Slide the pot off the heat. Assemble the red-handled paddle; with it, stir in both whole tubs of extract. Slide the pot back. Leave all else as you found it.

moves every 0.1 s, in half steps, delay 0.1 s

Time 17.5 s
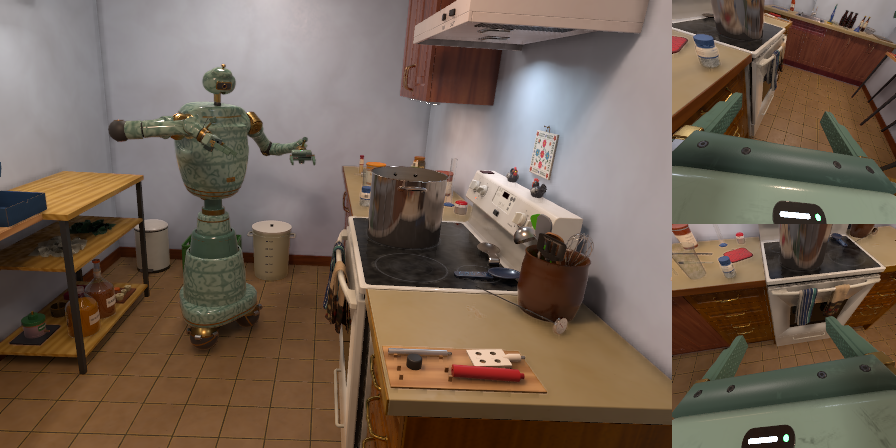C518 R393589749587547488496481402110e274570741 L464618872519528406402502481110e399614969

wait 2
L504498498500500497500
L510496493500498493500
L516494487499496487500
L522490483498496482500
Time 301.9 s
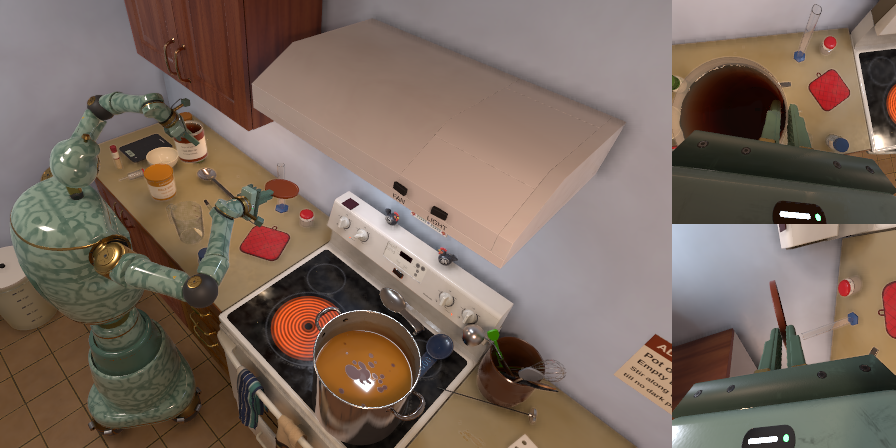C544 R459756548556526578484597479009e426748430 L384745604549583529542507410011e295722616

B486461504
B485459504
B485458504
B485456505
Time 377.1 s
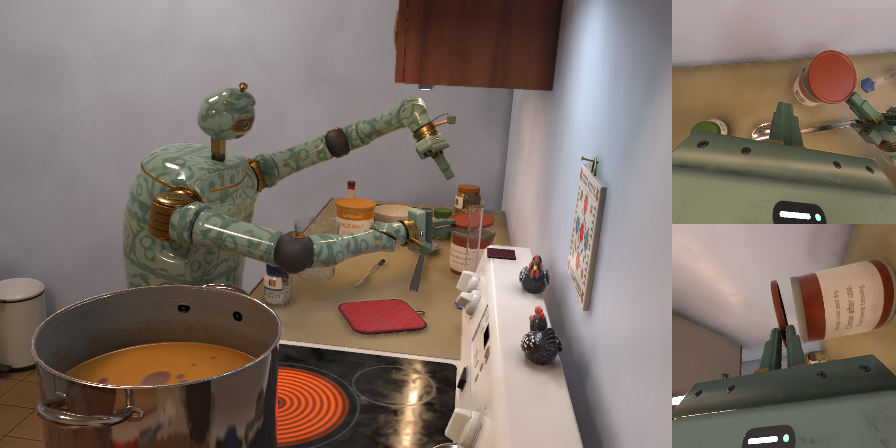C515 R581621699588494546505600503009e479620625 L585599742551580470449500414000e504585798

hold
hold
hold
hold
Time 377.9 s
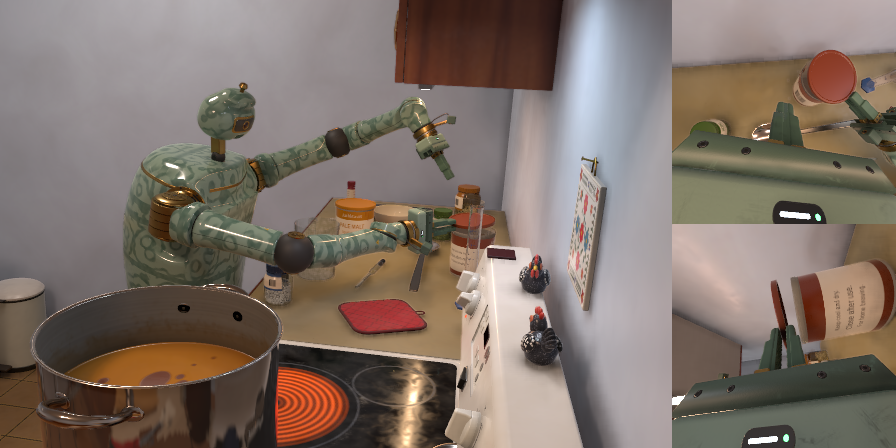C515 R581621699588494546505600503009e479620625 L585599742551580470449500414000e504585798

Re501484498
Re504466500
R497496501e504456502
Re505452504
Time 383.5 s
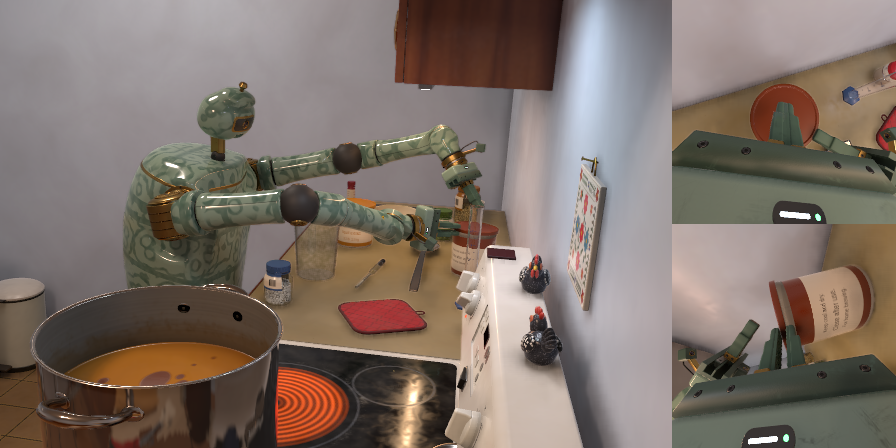C515 R585625700588513546488599494009e481595634 L601613707546578457432500426000e511590759

R500502500e502506501
R498502499501500498500e500500500
R497502501
hold
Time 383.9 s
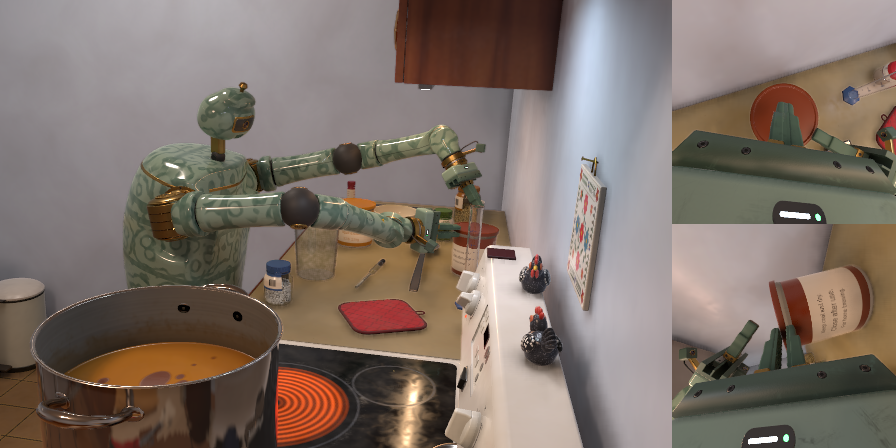C515 R585626700588511546491599495009e481597633 L601613707546578457432500426000e511590759

hold
hold
hold
hold
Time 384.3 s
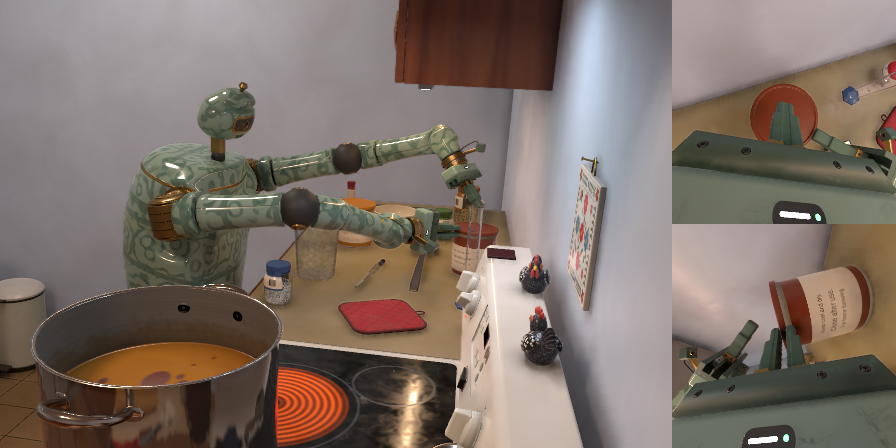C515 R585626700588511546491599495009e481597633 L600613707546578457432500426000e511590759

L497506501
L497514501
L499524502
L500534500
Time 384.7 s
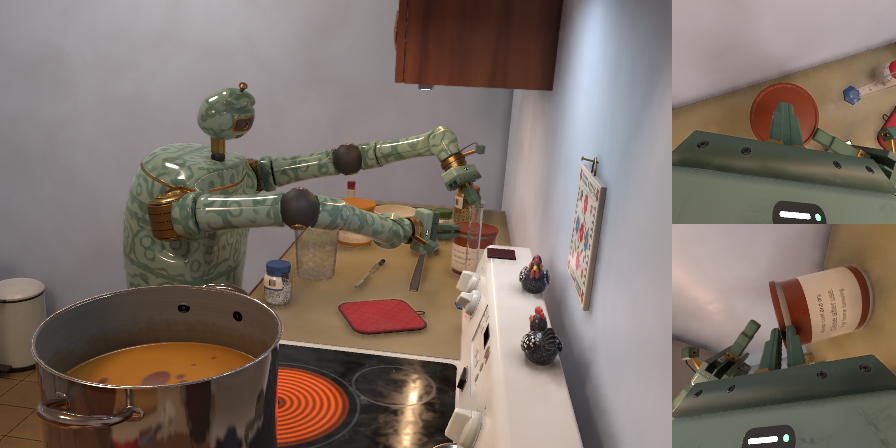C515 R585626700588511546491599495009e481597633 L600615707547578458432500426000e512592762

L500536500
L497534501
L498528499
L500524500
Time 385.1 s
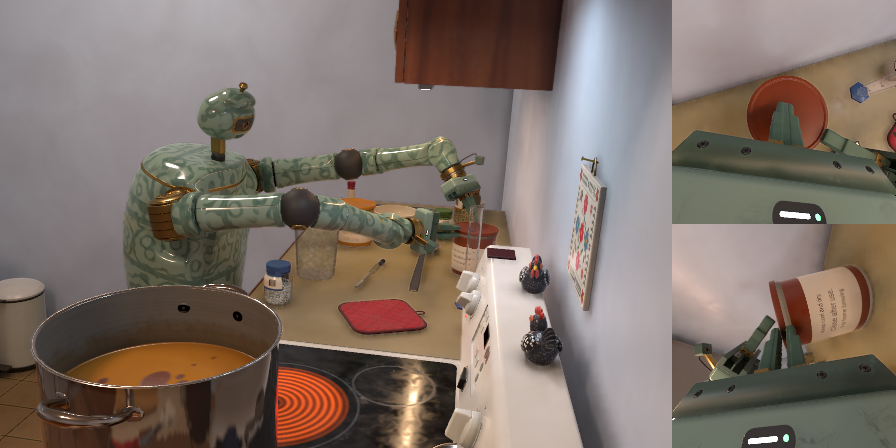C515 R585626700588511546491599495009e481597633 L600623707546578457432500426000e513597766

L500524500
R500498500500500500523 L500530500
R500496500 L500534500
L502536501
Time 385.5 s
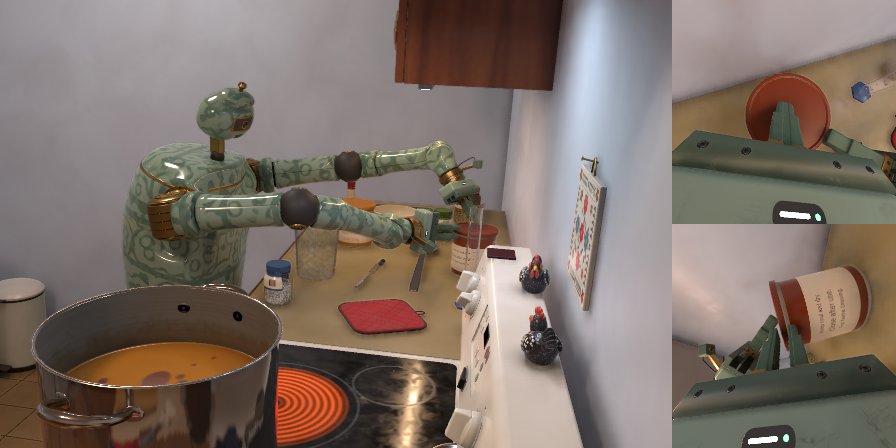C515 R584626701588511546491599495032e481597634 L600623707548576456432501426000e513598768

L502538501
hold
hold
hold
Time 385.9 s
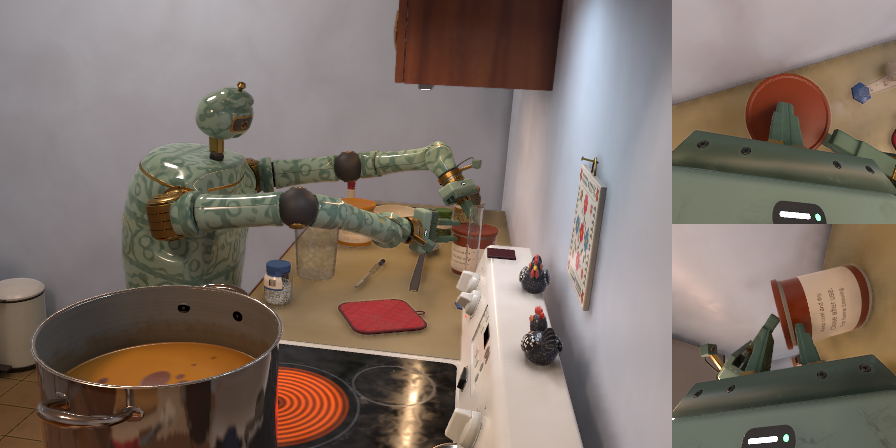C515 R584626700588511546491599495032e481597634 L600623707549575456432501426000e513598768

hold
R508504501
R511504500
hold
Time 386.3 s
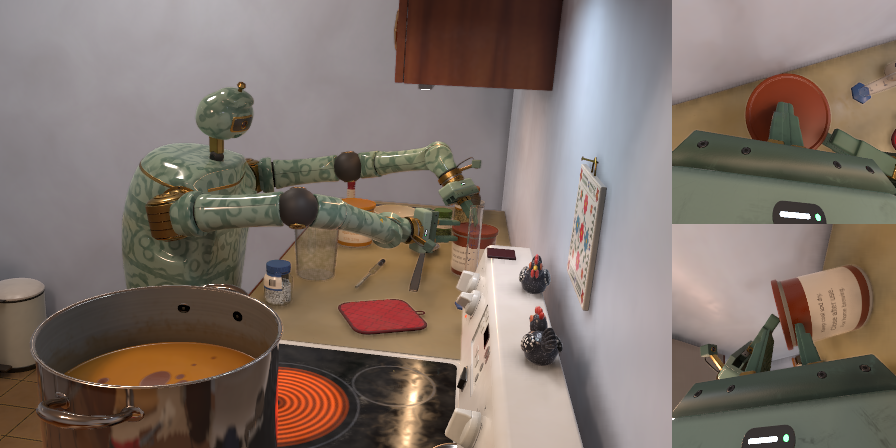C515 R584626701588511546491599495032e482597634 L600623707549575456432501426000e513598768

R504504500
hold
hold
R497500497 L502530501
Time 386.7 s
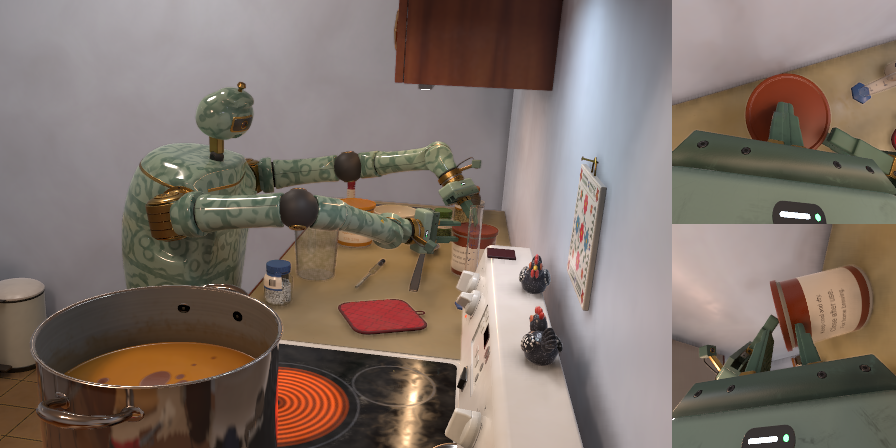C515 R585626700588511546491599495032e482598634 L600623707549575456432501426000e513598768

R491500492 L502518501
R476494485 L500498500
R461482479 L499474502
R450460470498500504500 L490452509
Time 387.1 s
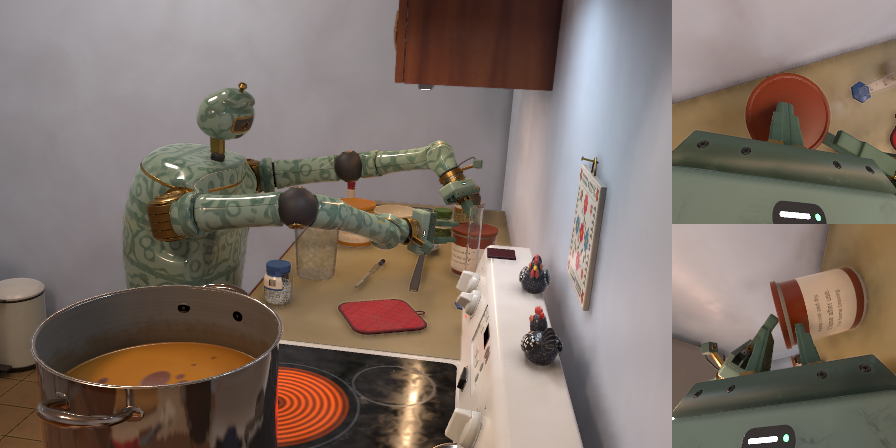C515 R581625698588511546490599495032e479593628 L601623708547577457432500426000e513596766

R443438465495498507500 L476440520500496500500
R442434464493498510500 L461444540500492500500
R442440458494500513504e442404473 L449452552502490501500
R438452443492504514500e430404474 L440456553499490502500
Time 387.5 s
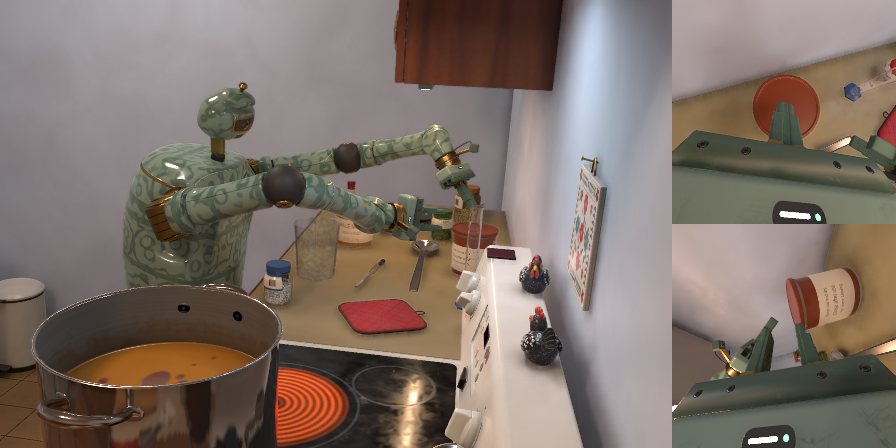C515 R569613689587518546485598491033e468573619 L594611714549577459436500424000e511590779

R433466428490506518505e423410477 L433456543499490502510
R429480413489508521500e413416480 L423462521502492501500
R430492404486508522505e410424485 L416470503501492503512
R445498422488506519500e430444496 L429480493
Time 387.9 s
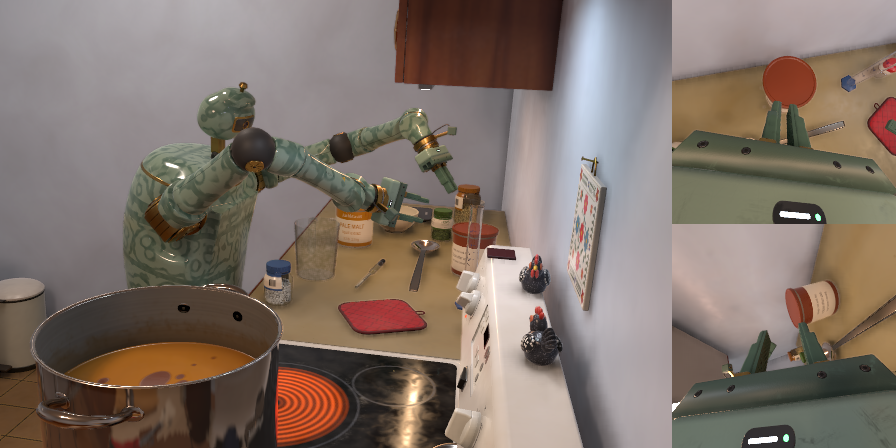C515 R552607669586535538469594484046e450555614 L577601721552578464442500418022e506585793

R461498444492506514500e450464500 L448488489501498503500
R472500455493506512500e461482490 L460494487501498503500
R473498458493506512500e465494476 L460494487501498503500
R468496458493504510505e465500470 L455490487500498500508
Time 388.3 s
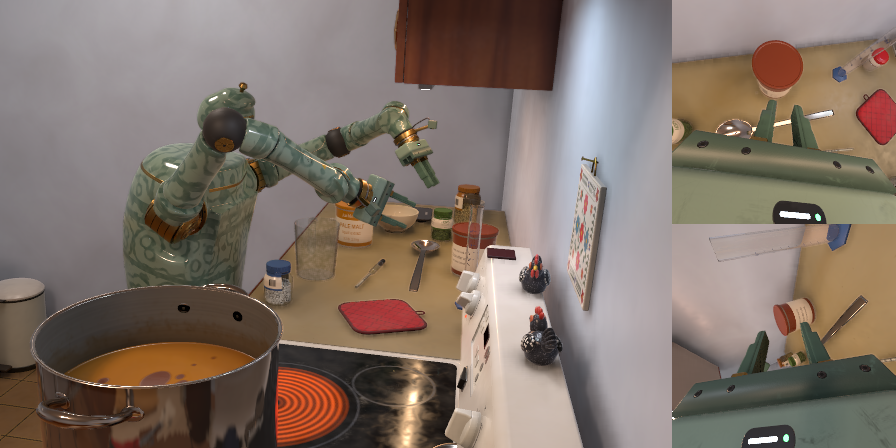C515 R546606659584544533461590480046e440551610 L568599718551578465444500417022e504583796

R466498457493504510500e465502470 L454490486500498500500
R468500458493504510500e465506470 L455492487501498503500
R468502458493504510500e464506472 L458492486501498503500
R469500456493504510500e465508470 L458490486500498500500
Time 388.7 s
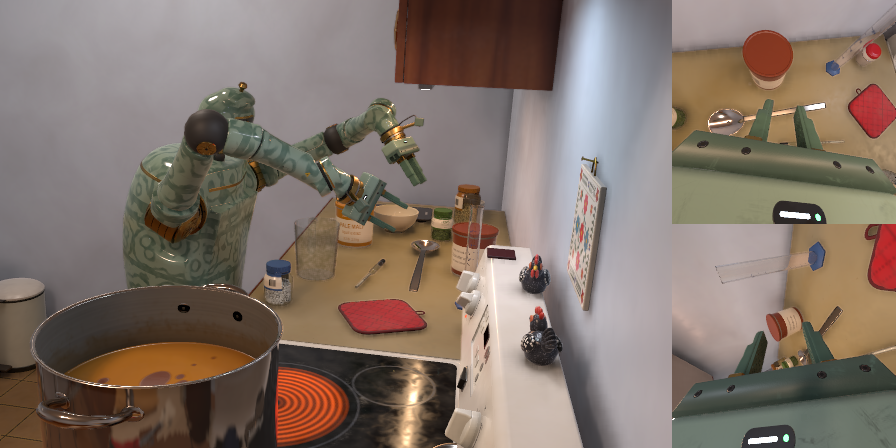C515 R539606650581551528454586477051e432552603 L558597715552579466445500416030e503581796

R459498448492506514504e462526453 L445488485500496500500
R441498424488508519500e447554427 L423484477501496503500
R428498404486508522500e437574418 L404482470503496503500
R423496395485508524500e441578429 L402480469502494501500
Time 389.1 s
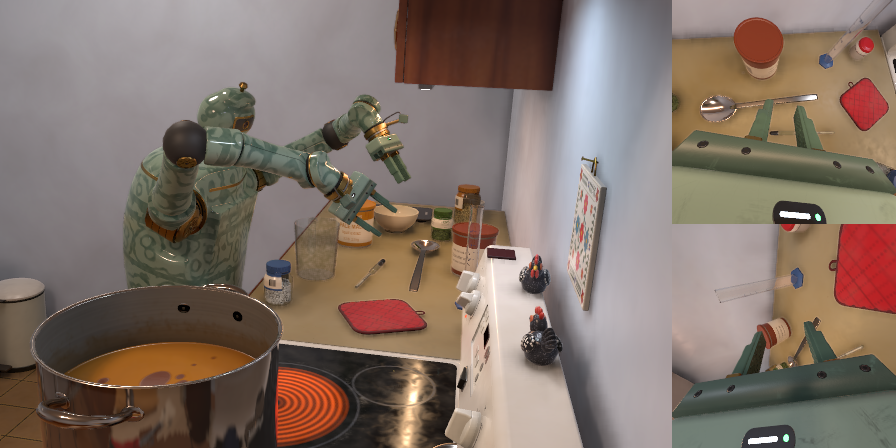C515 R528605635576562520443578474055e421563589 L544594711552579468448500415030e501575795

R423496397484510526500e448576443 L417484475501494503500
R422496394484512526500e454570456 L439488485
R424496393485512524500e462566466 L465494489
R422494392484512526500e470560474 L485496495500500500500
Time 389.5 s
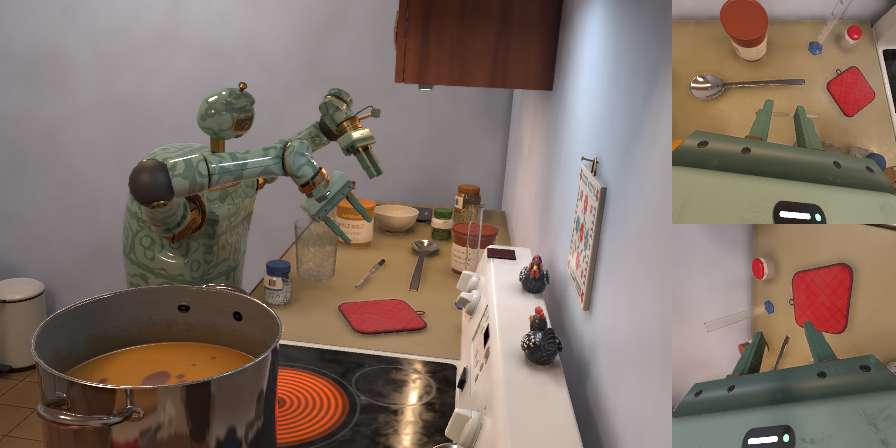C515 R511604612564576507429563470055e410579578 L528591706553580470450500413030e500570792

R424494393483512525500e476552481
R425494396483512523500e482546486
R436494411487510520500e487536490
R452496434491508516500e493520495
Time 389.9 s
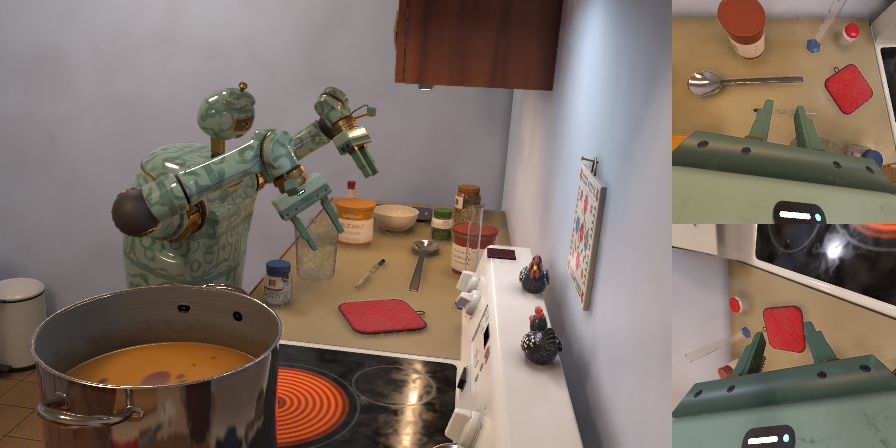C515 R495603589550586494417547469055e405590574 L527591706553580470451500413030e499570791

R472498459493506510500e501508498 L500500500
R487498484
hold
R500498500497502501500
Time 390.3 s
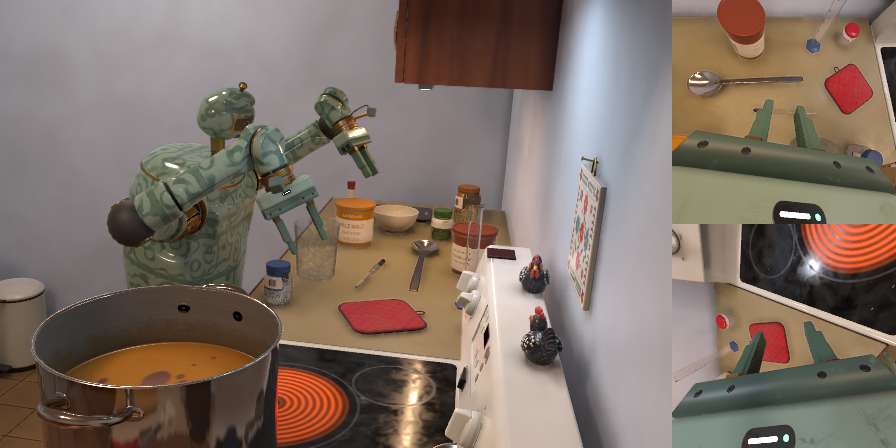C515 R490603582545589490414540470055e404591574 L527591706553580470451500413030e499570791

hold
hold
hold
hold
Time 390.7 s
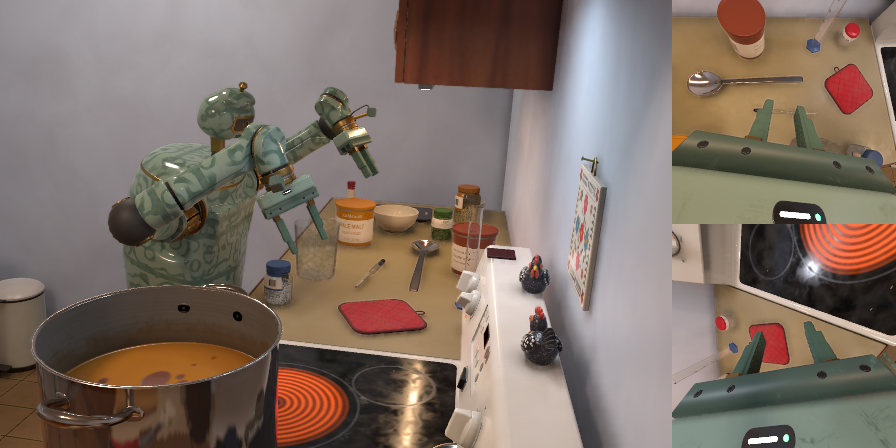C515 R490603582544589489413540470055e405591574 L527591706553580470451500413030e499570791

R496498498
R494496499
hold
hold
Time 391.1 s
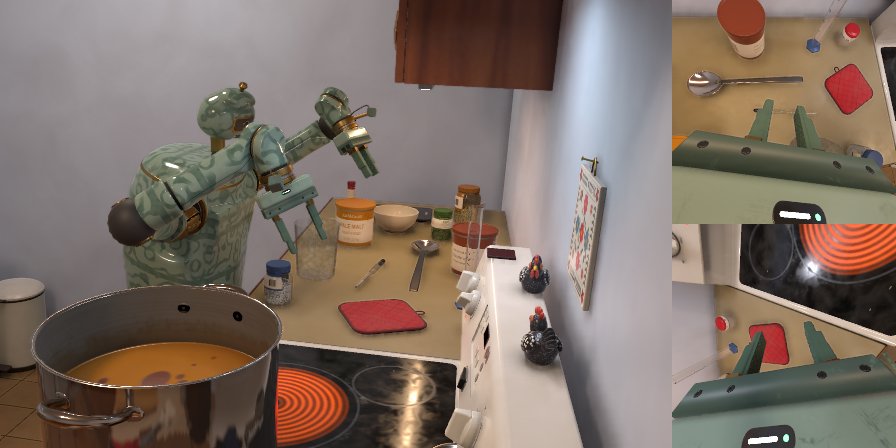C515 R489602582544589489413540470055e404591574 L527591706553580470451500413030e499570791

hold
R499498502 L499496502
R497488501e503496499 L497486501e498492499
R496472500501500498500e504488500 L495472502e494478499
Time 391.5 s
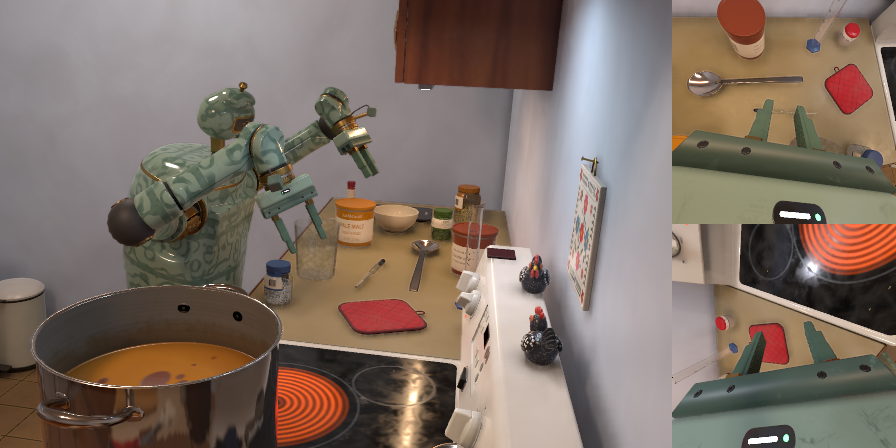C515 R489602582544589488413540470055e405591574 L527591706553580470451500413030e499569791

R495460502e504474502 L495460502e489464500
R495450502e506462502 L496452500e486456498
R497446501e507460505 L497448501e484452497
R500454500e505464504 L499454502e487458499
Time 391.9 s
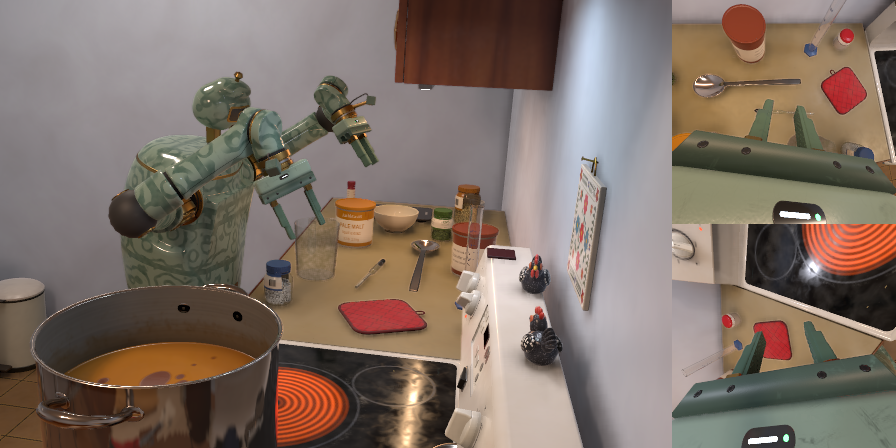C515 R488592582545589489413540470055e406583575 L526581706553580470451500413030e496560791

R500456500e503462503 L500456500e487460499
R500464500e500464504 L500462500e489464500
R499468502e499470502 L499468502e491468500
R500466500e501468503 L500466500e491466500
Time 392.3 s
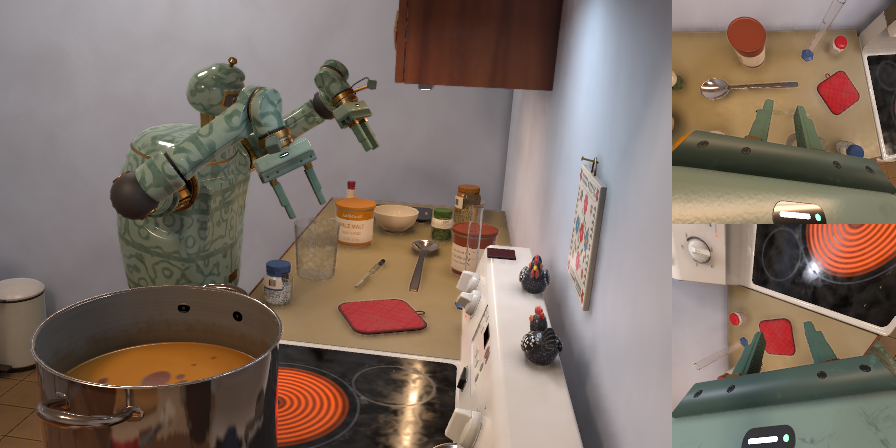C515 R488583582545589489413540470055e406576575 L526572706553580470451500413030e494552791

R500462500e501466503 L500462500e492464499
R500460500e503464503 L500462500e491462500
R500460500e501464503 L500462500e491460500
R500460500e503462503 L500460500e492460499
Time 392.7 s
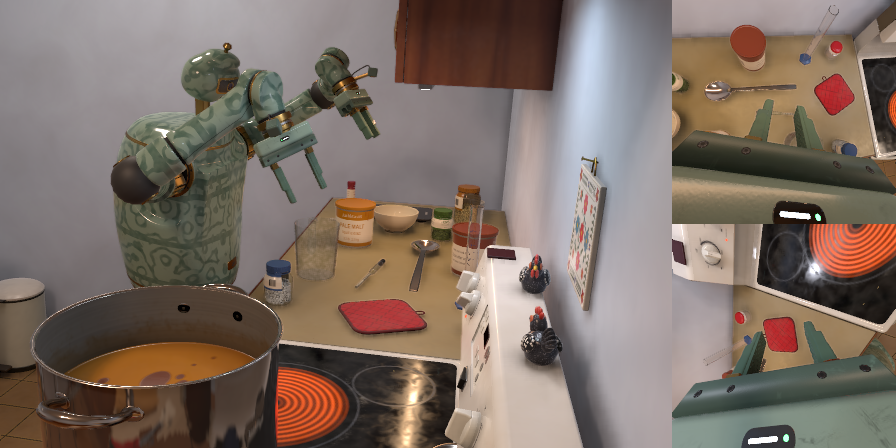C515 R489573582545589489413540470055e406568576 L526562706553580470451500413030e492543791

R500462500e503464503 L502462501e492460499
R502472501e501468503 L502472501e493464501
R502486501499500502500 L500484500e497478501
L500496500
